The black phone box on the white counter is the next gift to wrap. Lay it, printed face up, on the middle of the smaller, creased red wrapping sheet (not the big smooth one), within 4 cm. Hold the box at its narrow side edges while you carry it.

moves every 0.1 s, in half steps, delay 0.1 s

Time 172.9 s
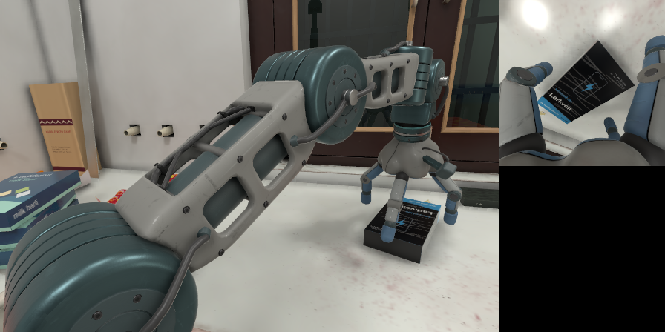C518 R578568389512598514424500565136t500423657i624500638m500578657r376500638e515502333

R508548507t500506500m500494500
R504534505t500506500m500494500
R502518501t500506500m500494500
Rt500506500m500494500
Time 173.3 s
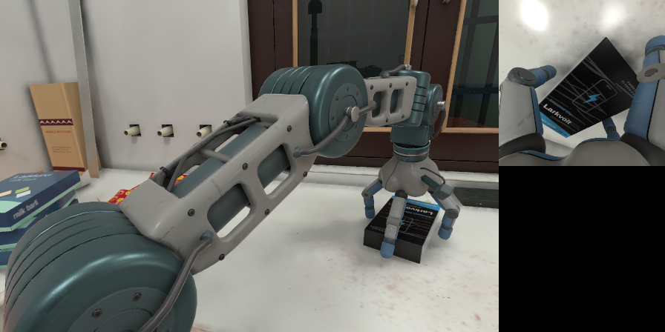C518 R580577390512598514425500566122t500430657i624500638m500571657r376500638e516506335

Rt500506500m500494500
Rt500506500m500494500
Rt500506500m500494500
Rt500505500m500494500
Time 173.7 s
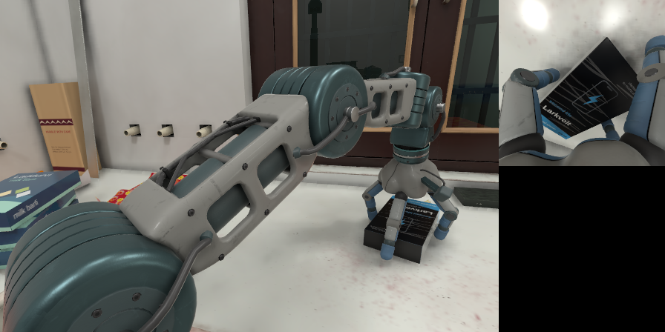C518 R580577390513598514425500566108t500437657i624500638m500565657r376500638e516506335

Rt500505500m500499500
Rt500505500
Rt500501500m500499500
Rt500509499i499500502m500482499r501500502
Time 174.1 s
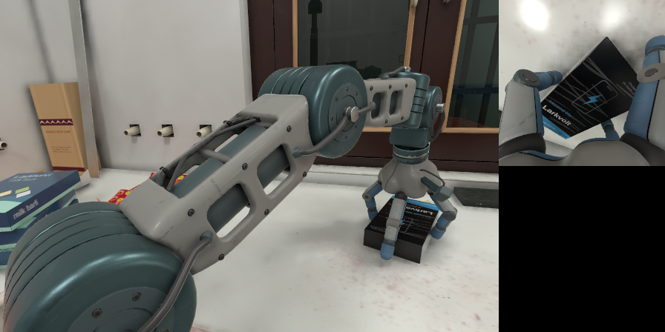C518 R580577390513598514425500566103t500442657i624500638m500564657r376500638e516506335

Rt500519497i496500503m500466495r504500503
Rt500527494i493500506m500455490r507500506
Rm500457490
Rt500528494i493500505m500456489r507500505
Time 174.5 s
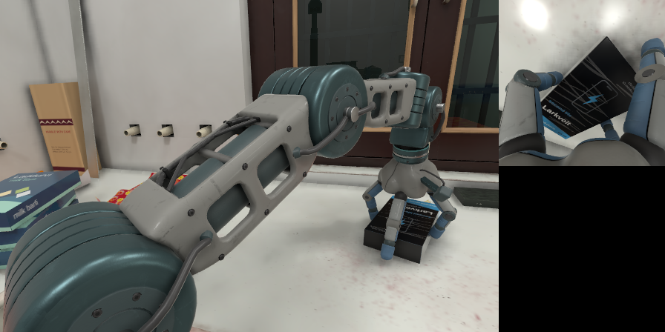C518 R580577390512598514425500566098t500444657i620500642m500561657r380500642e516506335

Ri493500505r507500505
Ri493500505r507500505
Ri493500505r507500505
Rt500525496i512500490r488500490
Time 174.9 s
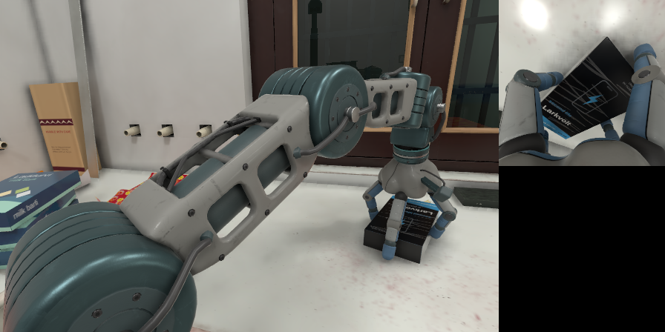C518 R580577390512598514425500566098t500444657i612500647m500561657r388500647e516506335

Ri513500490r487500490
Ri513500490
Ri508500493r493500494
Ri503500497
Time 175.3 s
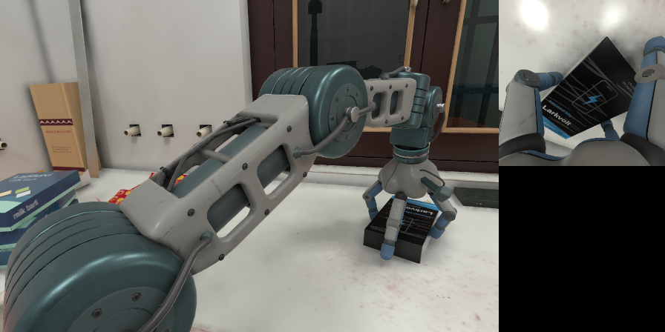C518 R580577390512598514425500566098t500444657i624500638m500561657r377500639e516506335

Ri502500498
hold
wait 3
R498484499
R496468500
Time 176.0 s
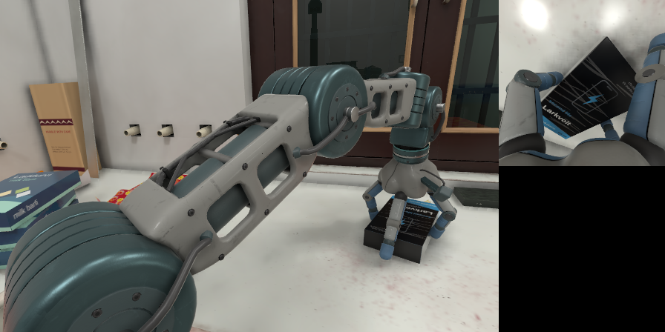C518 R580577390512598514425500566098t500444657i627500635m500561657r374500636e516506335

R489450503
R481440505
R480444511
R481458512
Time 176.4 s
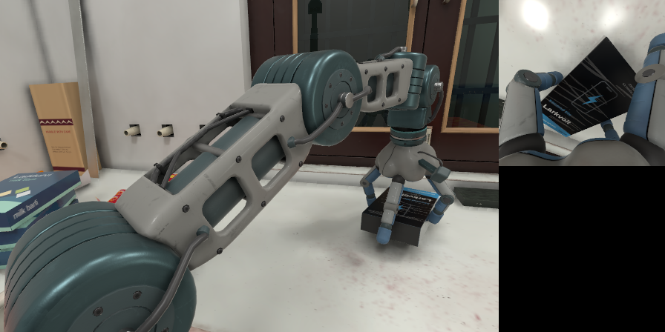C518 R577567391513598514425500566098t500443657i627500635m500561657r374500636e514502335

R490478510
hold
hold
hold
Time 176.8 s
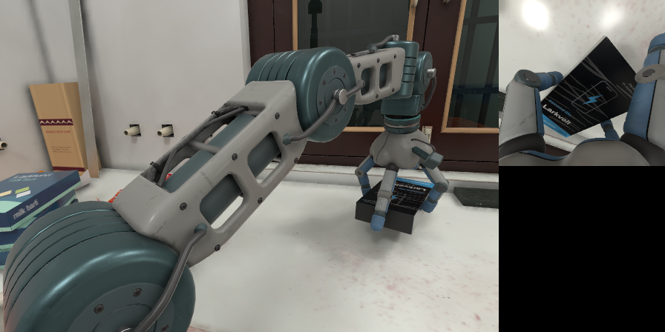C518 R575563392512598514425500566098t500443657i627500635m500561657r374500636e513502336

hold
R477490508
R452484519502496501500
R423476534501490498500e452446502
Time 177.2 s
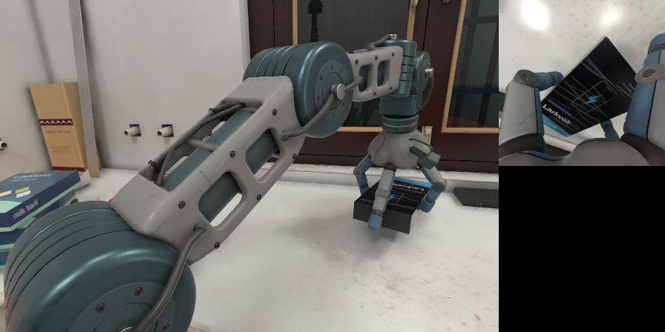C518 R573562393512598514425500566098t500443657i627500635m500561657r374500636e512500336

R406476538500486500500
R398478540500484500500
R393480542500482500500
R392482543500480500500
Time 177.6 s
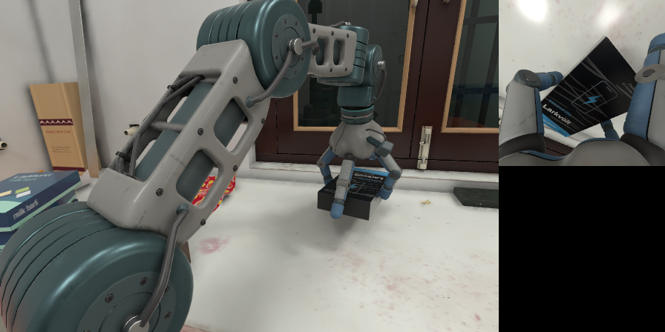C518 R553558401511598516419500558098t500443657i627500635m500561657r374500636e501489336

R393484542500480500500
R394486543500480500500
R393486542499480502500
R393488542499478502500
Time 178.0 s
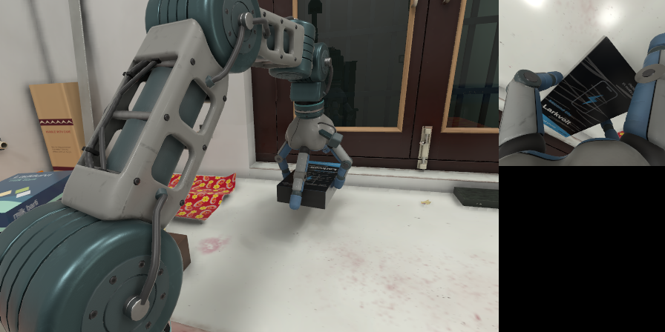C518 R531556410509598517411500546098t500443657i627500635m500561657r374500636e488483338

R394490543499478502500
R393492544500478500500
R393494544500478500500
R394494543500478500500
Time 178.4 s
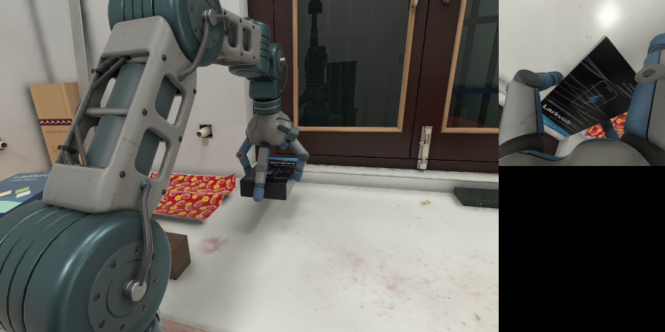C518 R508554419506598518405500531098t500443657i627500635m500561657r374500636e478480341

R394494543502480501500
R393496544502480501500
R394498547500480500500
R396500548500480500500
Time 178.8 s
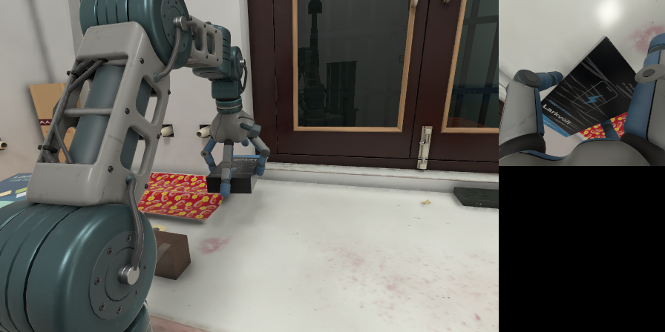C518 R486554429503598519401500517098t500443657i627500635m500561657r374500636e468481346

R396504548500480500500
R396506548502480501500
R397508549502480501500
R401512551502482501500
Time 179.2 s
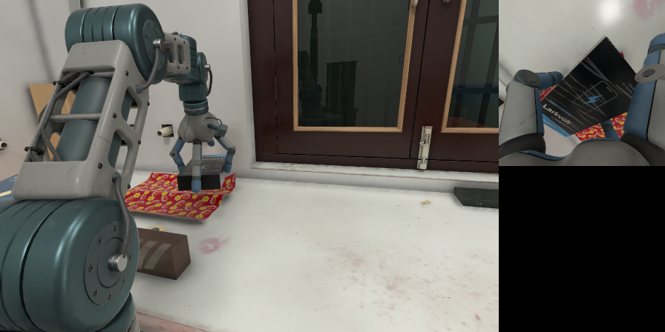C518 R464555439500598519400500502098t500443657i627500635m500561657r374500636e458485353

R402518554500484500500
R405528556500490500500
R412540555
R430550549503498499500
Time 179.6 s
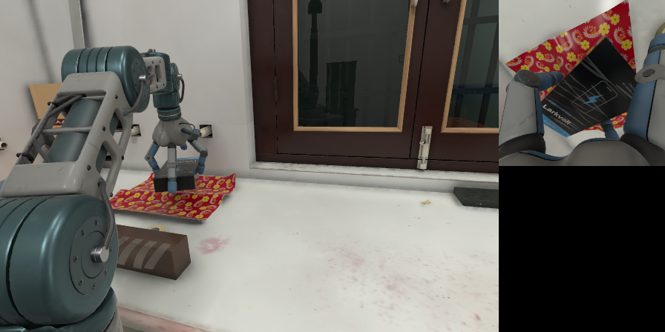C518 R444560450498598518400500493098t500443657i627500635m500561657r374500636e448495364

R451556541
R474552529
R490544517502500501500
R498530508
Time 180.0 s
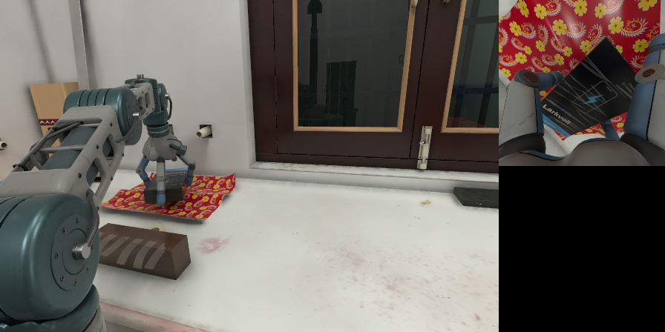C518 R434572457499598519400500492098t500443657i627500635m500561657r374500636e439509372

R501520503
R500512500
R500508500
R500502500
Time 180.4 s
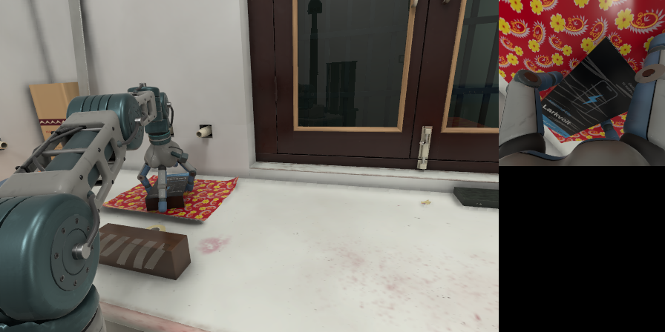C518 R434576458498598519400500492098t500443657i627500635m500561657r374500636e439512373

hold
R500498500
hold
hold
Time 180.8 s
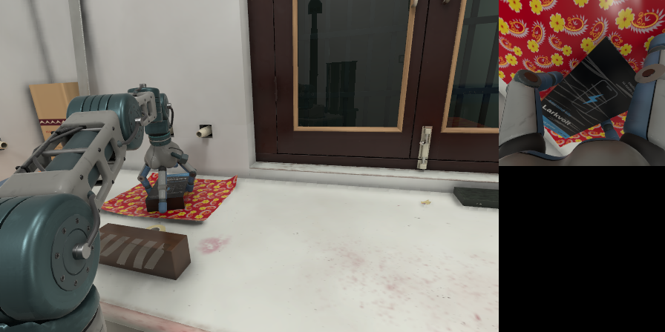C518 R434577458498598519400500492098t500443657i627500635m500561657r374500636e439512373

hold
hold
R500502500t500518498i500500499m500469495
Rt500505500i500500499m500491500
Rt500499500i501500500m500501500
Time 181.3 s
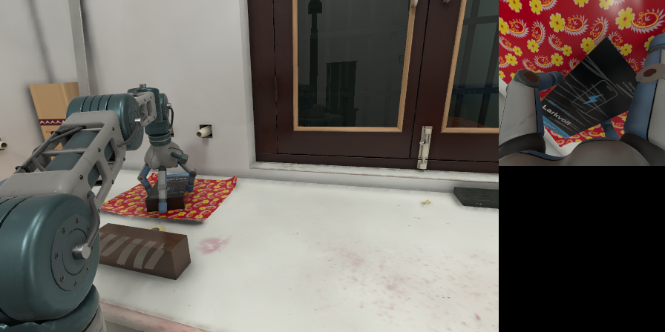C518 R434577458498598519400500492099t500443657i627500635m500561657r374500636e439512373

R500498500t500497500i500500501m500503500
R499492497t500494500m500505500
R501482494t500480500m500518500r501500501
R502466489t500473500i499500501m500528499
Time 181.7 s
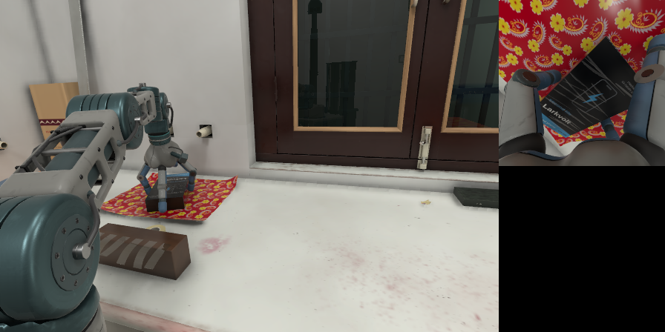C518 R434576458498598519400500492108t500438658i626500636m500565658r374500636e439511373

R502452485t500476500i499500501m500522500r502500502
R500440477i499500501m500512499
R499430469i499500501
R500432468i499500501e509454473
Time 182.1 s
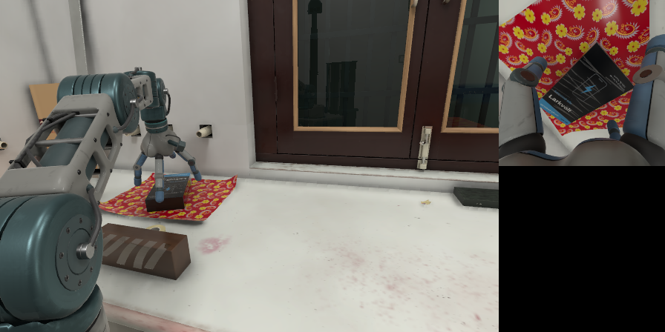C518 R434565454498598520400500492160t500410658i625500637m500590657r376500638e440504370

R502438469e511460474
R500450472
R499458474
R498470480
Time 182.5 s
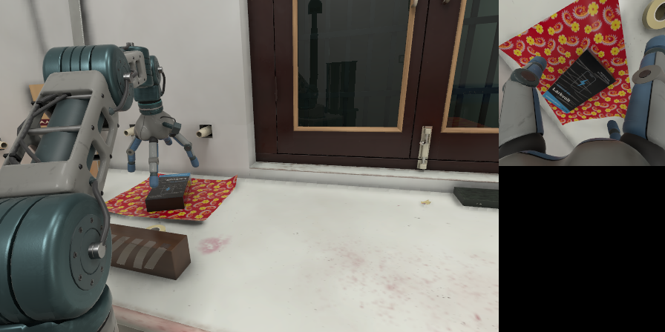C518 R435553448498598520400500492160t500410658i624500638m500590657r376500638e442494364

R501478487
hold
R499496497
hold
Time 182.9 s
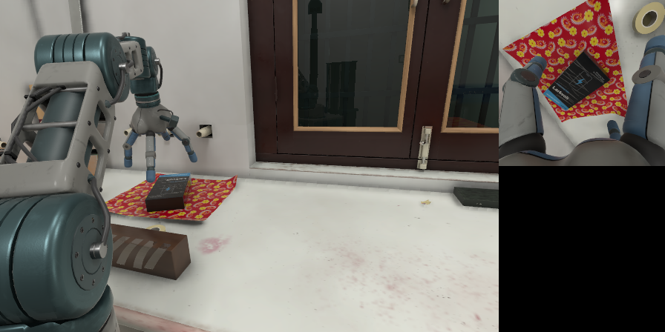C518 R435549445498598519400500492160t500410658i624500638m500590657r376500638e442491361

hold
hold
hold
hold
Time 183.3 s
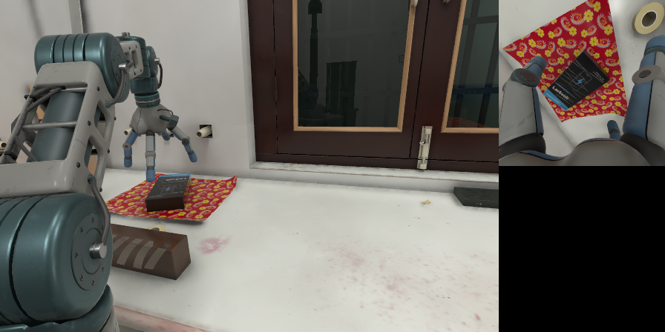C518 R435549445498598519400500492160t500410658i624500638m500590657r376500638e442491361

hold
hold
hold
hold
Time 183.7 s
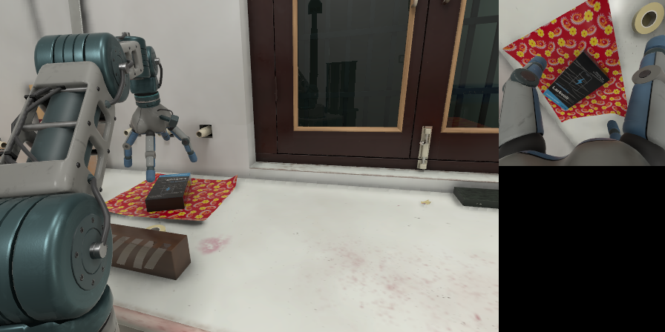C518 R435549445498598519400500492160t500410658i624500638m500590657r376500638e442491361

done
